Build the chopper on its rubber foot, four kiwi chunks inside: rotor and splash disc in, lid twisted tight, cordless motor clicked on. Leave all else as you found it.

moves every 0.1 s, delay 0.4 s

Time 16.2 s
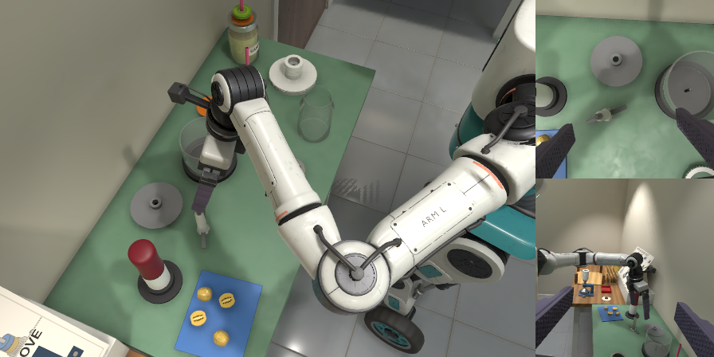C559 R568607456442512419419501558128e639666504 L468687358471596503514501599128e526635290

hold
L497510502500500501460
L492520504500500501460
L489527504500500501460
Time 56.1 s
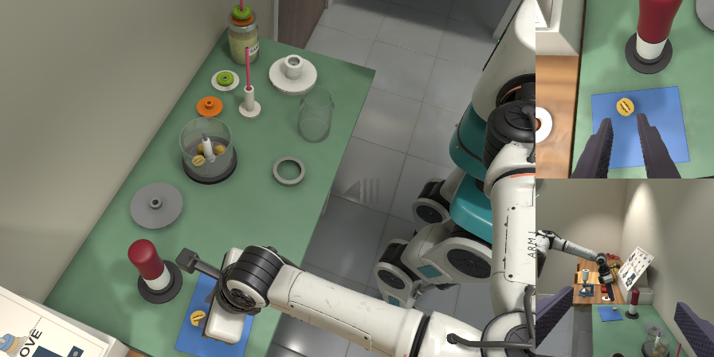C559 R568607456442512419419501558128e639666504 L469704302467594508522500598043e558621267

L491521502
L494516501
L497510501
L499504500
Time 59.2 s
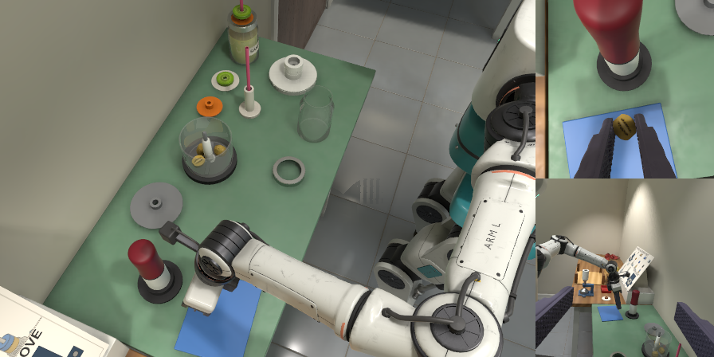C559 R568607456442513419419501558128e639666504 L464708319475597507534503594026e542626275

L503486548497510494500e469506531
L503487548496510494500e469504536
L502488548496510494500e469502541
L503489548496510494500
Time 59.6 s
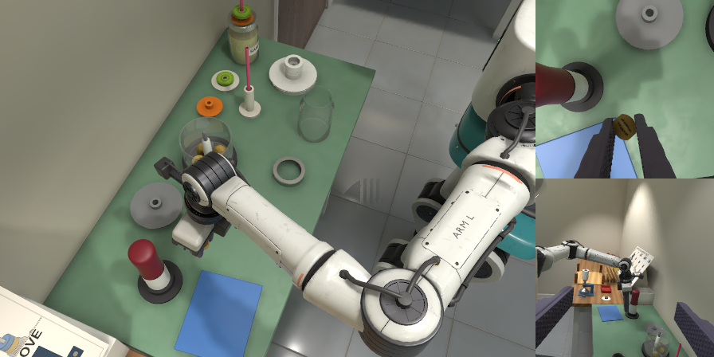C559 R568607456442513419419501558128e639666504 L465701340485599504549504587026e529630285

L503489548496510494500
L503491549496510494500
L502493549497509494500
L502496547497509495500
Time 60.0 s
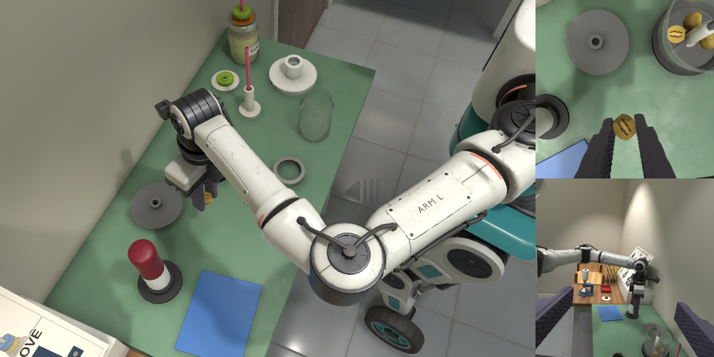C559 R568607456442513419419501558128e639666504 L466696361495600499562503579026e516632302

L502500539497508496500
L502506529497507496500
L501507518
L500504507500502499500
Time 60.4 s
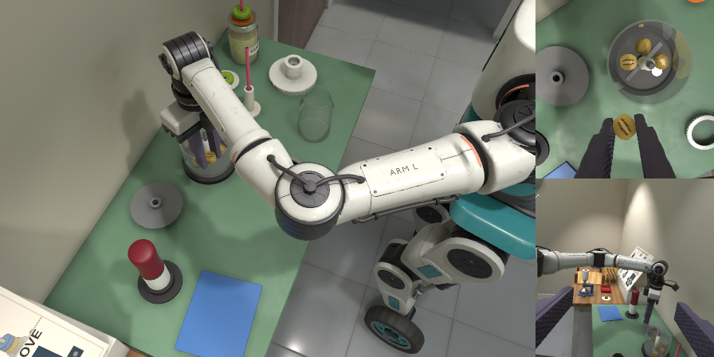C559 R568607456442513419419501558128e639666504 L467693382504600494573501569026e508631325

L500501501
hold
hold
L499511499
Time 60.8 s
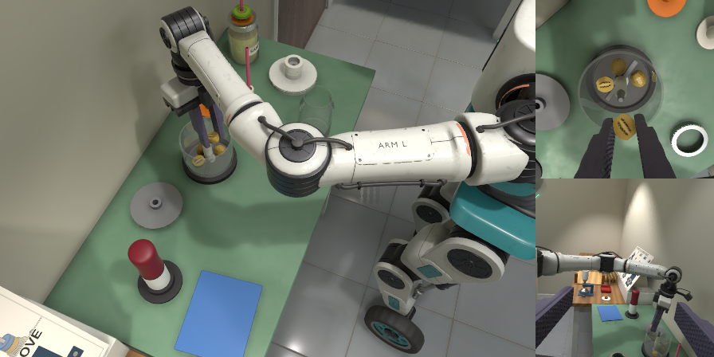C559 R568607456442513419419501558128e639666504 L468695390508599491577500563026e507632336

L499522499499499501500
L500530500
L500532501
L500532500
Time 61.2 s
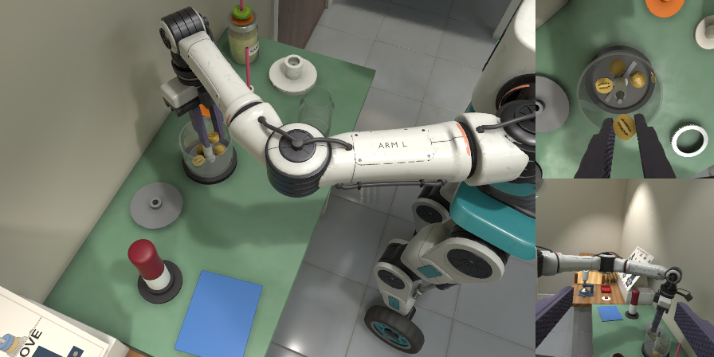C559 R568607456442512419419501558128e639666504 L468696390508599491578499563026e507633336

L500529500
L500524500
L500517500
L500509500
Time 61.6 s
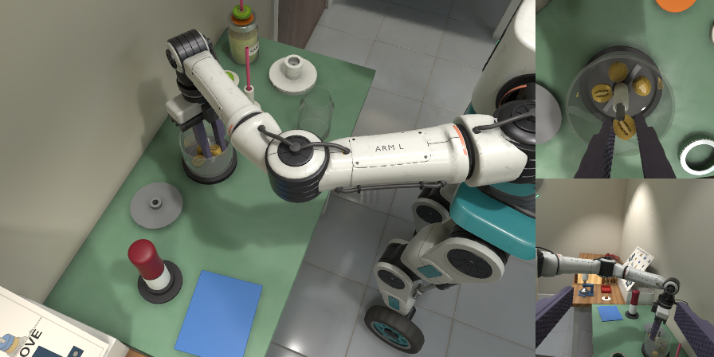C559 R568607456442513419419501558128e639666504 L468710390508599490577501564026e507638337

hold
hold
hold
L500500500500500500515
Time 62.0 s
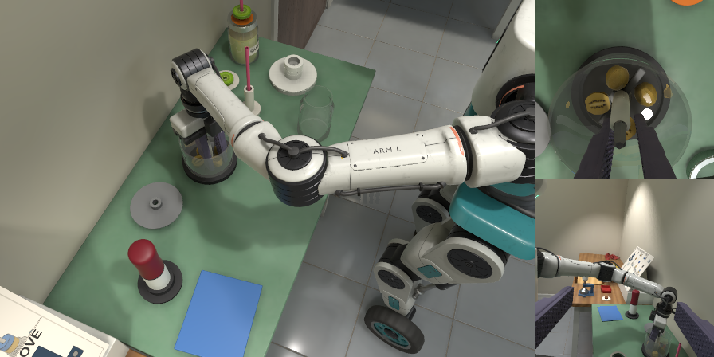C559 R568607456442513419419501558128e639666504 L468718390507599490577501564026e508642337

L500500500500500500507
hold
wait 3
L500492500
L499479500
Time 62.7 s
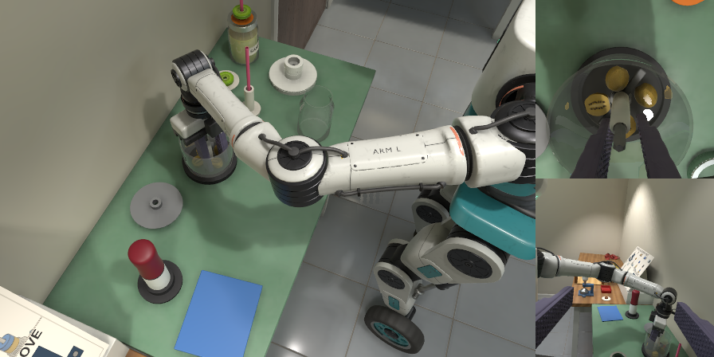C559 R568607456442513419419501558128e639666504 L468718390507599490577501564033e508642337

L499467500
L501461500
L501463498500499500500
L500470495501496501500
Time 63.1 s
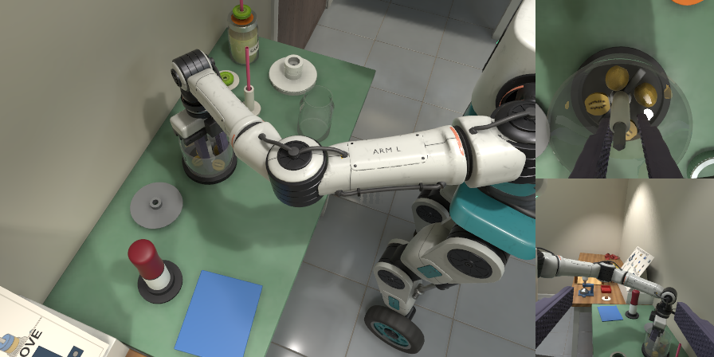C559 R568607456442513419419501558128e639666504 L468715390507599490577501564033e507640337

L500478488503492504500
L499484479504488506500
L496487472504485507500
L492490470505485507500
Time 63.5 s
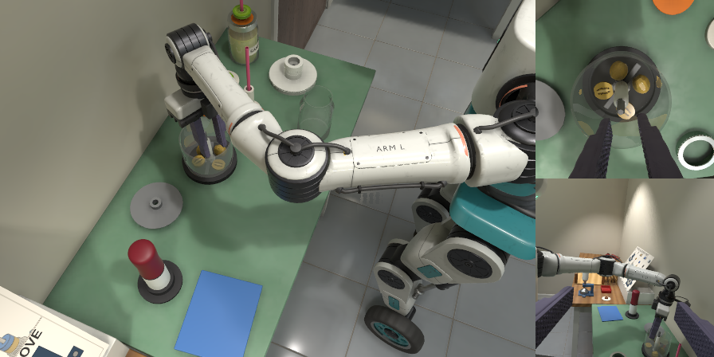C559 R568607456442512419419501558128e639666504 L468700390507599491576501565033e507634334

L487494470505485508500
L481496472505485508500
L475498476505485508500
L470501481504484508500
